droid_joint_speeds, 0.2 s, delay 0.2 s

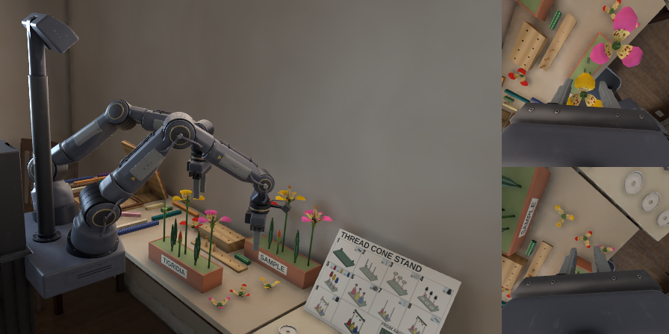R joints 14 34 -24 78 -4 59 19, 477 -482 210, 1 0 -100, -76 -65 0, 32. L joints -46 64 19 47 -29 88 6, 421 -235 326, 2 0 -100, -83 -55 -1, 53. Torso joints 577. Base. Camera -552 -1445 925, 68 67 -30, 72 -69 8

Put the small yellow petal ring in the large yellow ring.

[0.20, 0.69, 0.19, -0.75, 0.02, 0.08, -0.39, 0.71, 0.29, -0.29, -0.16, 0.29, 0.04, -0.16, 0.30, 0.49, 0.000, 0.000, 0.000, 0.00]
